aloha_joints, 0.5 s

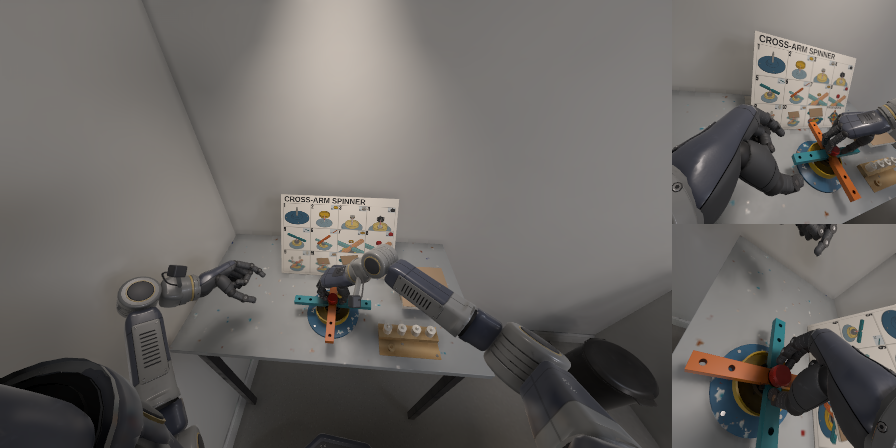R joints 13 54 -75 74 67 -59 -28, 482 82 94, 0 0 -100, 21 98 0, 35, tips 15 22 124, 23 72 125, 7 72 125, -10 40 66, -21 39 60. L joints 78 16 -36 100 71 -93 1, 425 282 193, 8 -80 -59, -100 -10 0, 41, tips 15 -8 125, 15 -85 126, 6 -43 74, -10 -41 66, -21 -39 60. Torso joints 660. Base. Camera 117 15 710, 75 12 -65, 16 -99 0
[1.358, 0.280, -0.620, 1.752, 1.237, -1.625, 0.014, 0.42, 0.015, -0.008, 0.125, 0.015, -0.085, 0.126, 0.006, -0.043, 0.074, -0.010, -0.041, 0.066, -0.021, -0.039, 0.060, 0.234, 0.939, -1.304, 1.284, 1.172, -1.023, -0.481, 0.37, 0.015, 0.022, 0.124, 0.023, 0.072, 0.125, 0.007, 0.072, 0.125, -0.010, 0.040, 0.066, -0.021, 0.039, 0.060, 0.660, 0.000, 0.000, 0.000]

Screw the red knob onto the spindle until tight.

[1.359, 0.280, -0.619, 1.754, 1.237, -1.626, 0.013, 0.42, 0.015, -0.009, 0.125, 0.015, -0.085, 0.126, 0.006, -0.043, 0.074, -0.010, -0.040, 0.066, -0.021, -0.039, 0.060, -0.111, 1.138, -1.161, 0.647, 1.641, -1.496, -1.667, 0.34, 0.015, 0.024, 0.124, 0.023, 0.070, 0.125, 0.007, 0.072, 0.125, -0.010, 0.040, 0.066, -0.021, 0.039, 0.059, 0.660, 0.000, 0.000, 0.000]
